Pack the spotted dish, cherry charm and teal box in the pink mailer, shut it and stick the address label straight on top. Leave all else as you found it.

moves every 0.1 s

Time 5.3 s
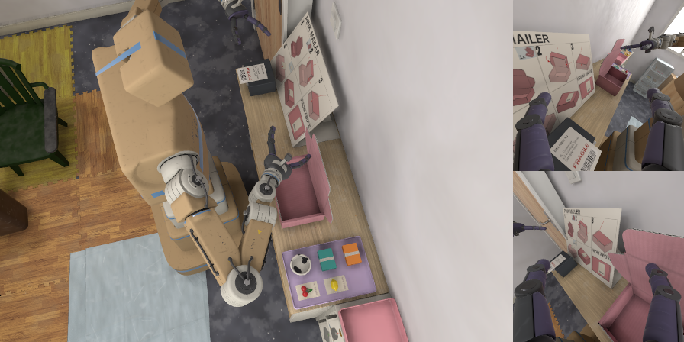C567 R510804401538535585577539449126t500426646i500574647e467770283 L478807511552525418430458442126t500575646i500426647e381787545

R498502498 L494500496499499500500
R496505499 L497502500e528508496
R496512499e513527511 L496510498e530517494
R497521498e512537511 L495519496e532525494
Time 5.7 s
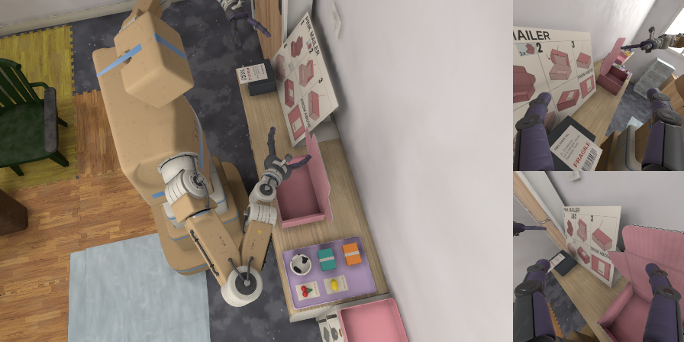C567 R510807401537535586578539450126t500426646i500574647e467773283 L479810512554523419430458442126t500575646i500426647e382791545

R498527497501499500500e511542510 L495524495e532528494
R499529497e511544510 L495526495e531528494
R500527496e511544511 L495524495e530526495
R499520496e511541510 L495516495e529522496
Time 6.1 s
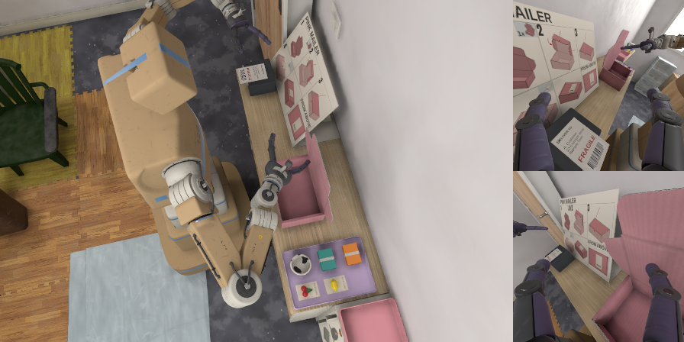C567 R510817401536535586578539451126t500426646i500574647e467784283 L479820512554523419430458442126t500575646i500426647e384803543

R498511496e511535510 L495508495e529515497
Re511526510 Le528505497
R499502496
hold
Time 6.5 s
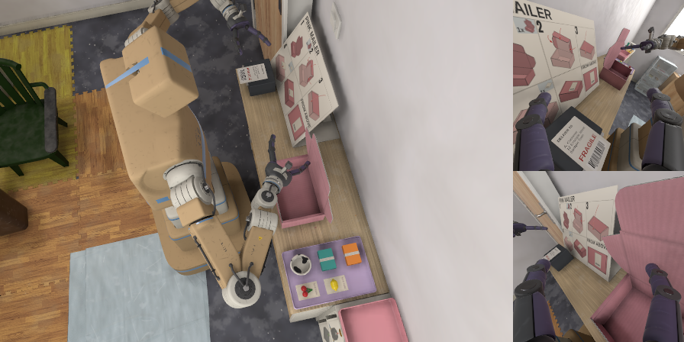C567 R510818401536535586578539451126t500426646i500574647e466789283 L479821512554523419430458442126t500575646i500426647e386808543

hold
R498503497
B499496498
B496486494
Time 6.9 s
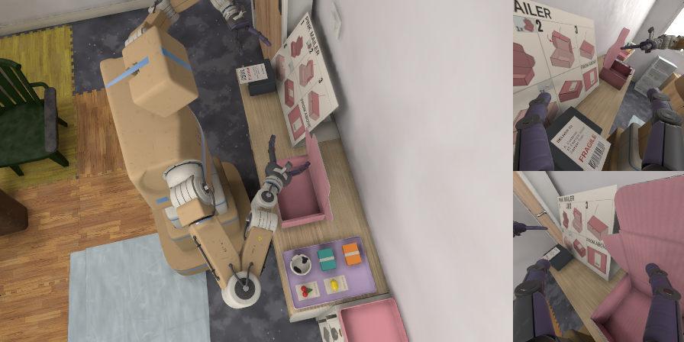C567 R510819400537535586578539451126t500426646i500574647e466789282 L479821511554523419430458442126t500575646i500426647e386808542

R498502495500500499500 B491473488
L496498490500500499500 B487461483
R498503492 L495498491 B484452479
B483447477
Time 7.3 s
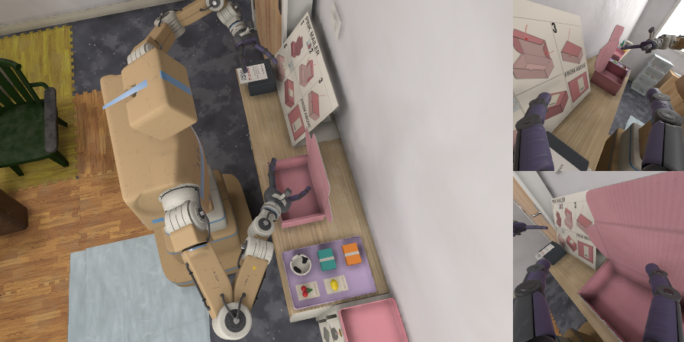C567 R510819375541535584575539447126t500426646i500574647e460788263 L485821487549523416427459446126t500575646i500426647e393809527

L493500494 B482444476
B482445476
B483449478
L495500498 B486456480
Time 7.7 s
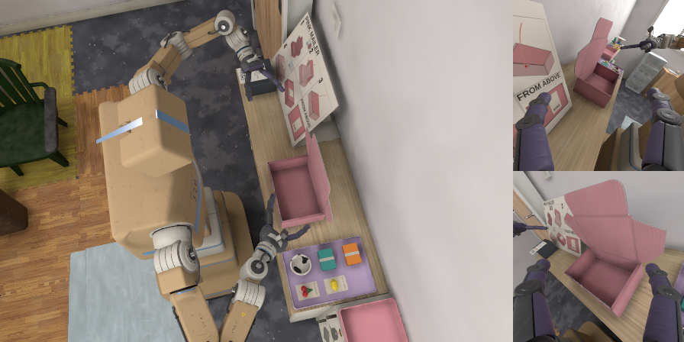C567 R508819348546535582572539443126t500426646i500574647e451789236 L490821461544523413424459450126t500575646i500426647e401809503

B489467485
B493479491
hold
L495501500
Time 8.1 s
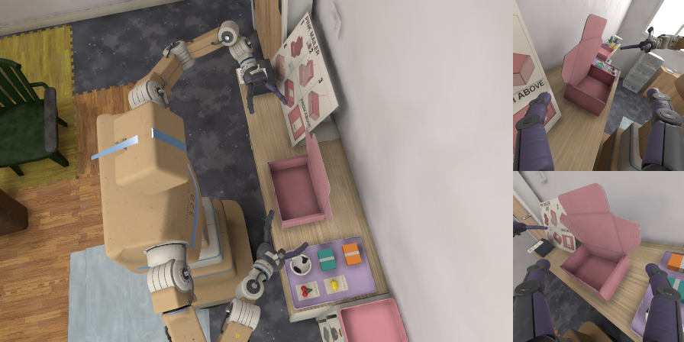C567 R507819334548535580570539441126t500426646i500574647e446790224 L492821448541523412422459453126t500575646i500426647e405808493

R498501500
hold
hold
hold
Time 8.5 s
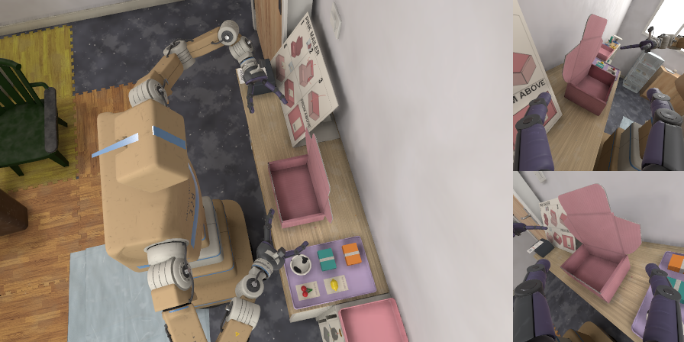C567 R507818335548535580570539440126t500426646i500574647e446789224 L492821448541523412422459453126t500575646i500426647e405808493

hold
R503509494499503503500t500502500i500498500 L495500496502502493500t500498500i500502500
R509518489497506506500t500512500i500488500 L496499494505504486500t500488500i500512500e521487500
R517527484495509510500 L498499493509507478500i500512500e521480503
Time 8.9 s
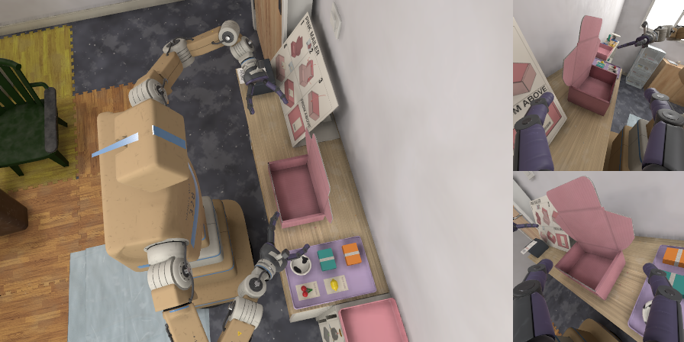C567 R509822333550539578566541437124t500429646i500570647e447790225 L492821448540523411417468454125t500571646i500430647e404807494

R521533481493512514500t500511500i500489500 L498500493512509472500t500489500i500511500e525482501
R522535481491515518500t500507499i500490499 L498500493513510469500t500493500i500511500e528488497
R520533482488518520500t500506500i500491500 L498499492513510468500t500494500i500510500e530491495
R514522488486520519500t500505500i500496500 L498499493513510469500t500495500i500504500e530489495
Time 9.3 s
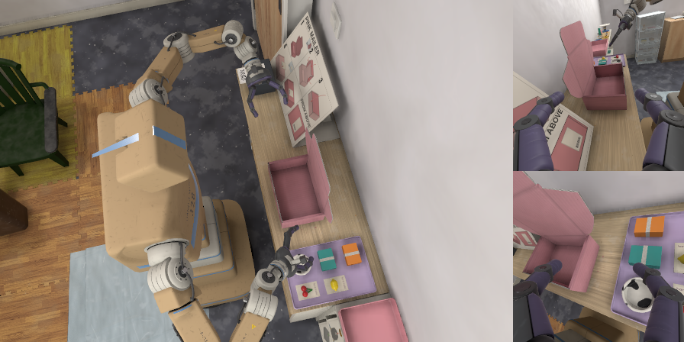C567 R520837326552563558537544418095t500443646i500555647e456796231 L494821446537525411408521468095t500557646i500446647e406801496

R507513494485520518500t500502500i500499500e568502552 L498500493513510470500t500494500i500504500
R500508497485520515500t500502501i500489500e567486556 L497500494512510472500t500502500i500505500
R495507498485519513500t500501500i500498500e559470553 L497500494511510474500t500495501i500518500
R493510497485519512500i500498500e550449553 L496499494511510474500t500498500i500501500
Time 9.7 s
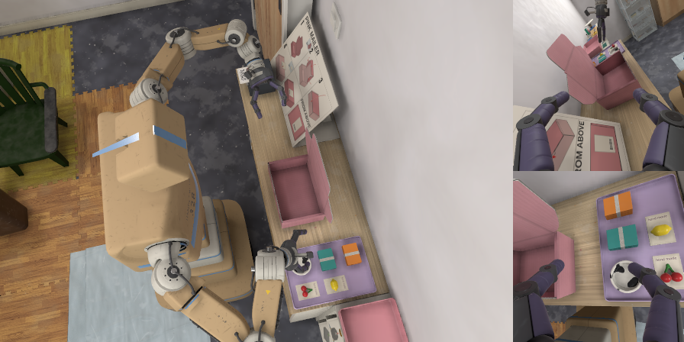C567 R521842324548582529504531405088t500445647i500549647e478790248 L495821445534529410421560490082t500554647i500455647e408797497

R491515494484522512500t500502500i500504500e543439557 L496499494512511472500t500493500i500506500
R489519490484526511500t500502500e533447565 L496499493513512470500t500499499i500492499e529494490
R487522490484528509500e525464571 L496499492513513469500e531490492
R487520493486525506500e518480567 L495499491512512473500
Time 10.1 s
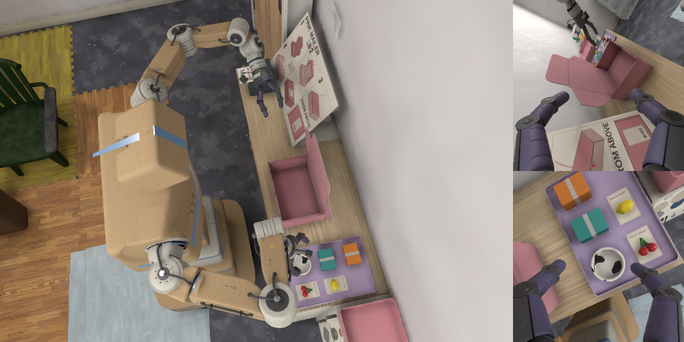C567 R518851319542591494467508406089t500447647i500552647e490767272 L496820444531534411453587517084t500551646i500451646e410793497

R487516496490520504500e511494552 L495499492510510478500i500497500
R488512498494513503500e505501535 L494500492506507486500
R491507499497506502500e503507517
Re502508507 L493500492
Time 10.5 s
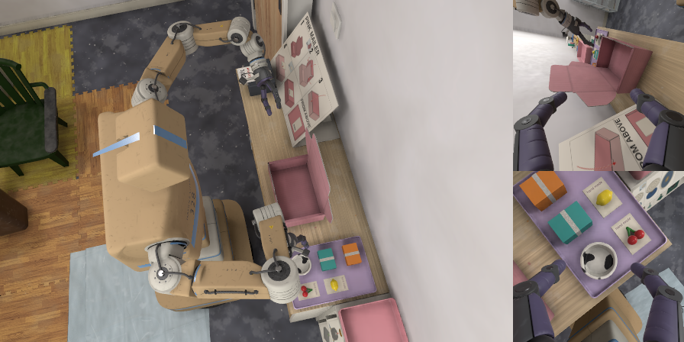C567 R516854318537591480453500412089t500447646i500553647e492763287 L497820444531537412468591527087t500552646i500448647e411790498

hold
R495502500500500500500
hold
hold
R496507498
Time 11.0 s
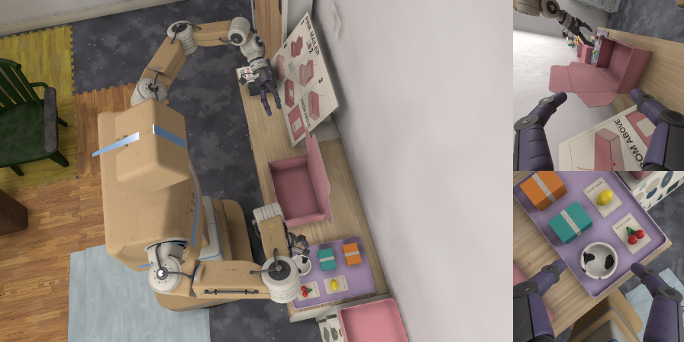C567 R516855318537591480453500412089t500447646i500553647e492763287 L496820444531537412468591527087t500552646i500448647e411790498

R497514497e502509507 L493500492500501499500
R499523497e502508511
R500526497e502512510
R499525497
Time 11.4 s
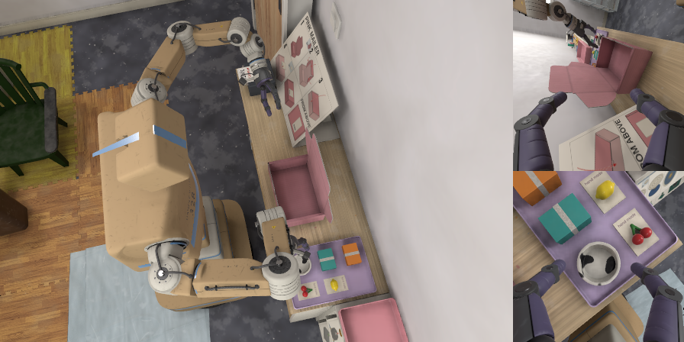C567 R517863317537591480453500412089t500447646i500553647e492765290 L496820444531537412469591528087t500552646i500448647e410791498

R498520497 L493499493
R497515497
R496511497
hold
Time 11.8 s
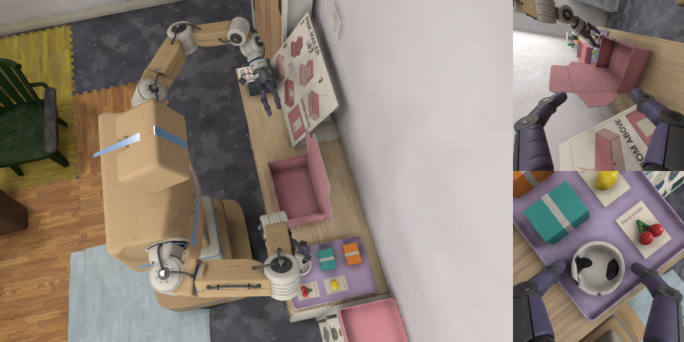C567 R518870316537591480453500412089t500447646i500553647e493770290 L496820444531537413469591527087t500552646i500448647e410791498

hold
hold
Rt500505500i500496500 L493500493502505494500t500487500i500512500
R496499500 L493500492505509488500
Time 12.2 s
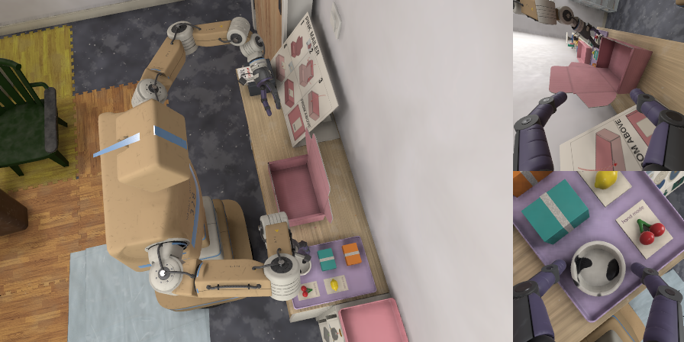C567 R518870316537591481453500412088t500448647i500552647e493770290 L496820444530537412472591529083t500550646i500450647e411791498

R496492500i500496500 L493499491509513481500i500512500
R495483500499500500500i500496500 L493499490512516476500i500512500
R492471504499496500500i500496500 L492499490513518474500t500498500i500512500
R489462511499492501500t500496500i500496500e495468508 L492499489512519474500t500490500i500511500
